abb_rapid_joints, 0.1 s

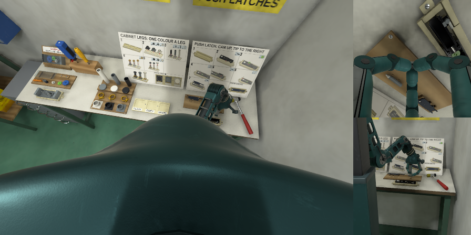R joints 26 15 93 -31 -82 -131, 442 -239 39, 1 0 -100, -21 98 0, 6, tips 0 -11 136, 10 6 136, -10 6 136. Torso joints 705. Camera 87 1 774, 37 1 -93, 3 -100 0
MoveAbsJ [26.0,15.5,93.0,-30.6,-81.8,-131.1], vmax, fine, tool0;
g_MoveTo 5.5;
Set_thumb [0.0,-10.7,136.4];
Set_index [9.7,5.6,136.4];
Set_middle [-9.9,5.7,136.4];
Set_torso [705.1];

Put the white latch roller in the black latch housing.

MoveAbsJ [21.6,8.5,104.4,-32.2,-88.1,-130.0], vmax, fine, tool0;
g_MoveTo 0.0;
Set_thumb [0.0,-8.4,135.3];
Set_index [7.5,4.1,134.0];
Set_middle [-7.7,4.2,133.9];
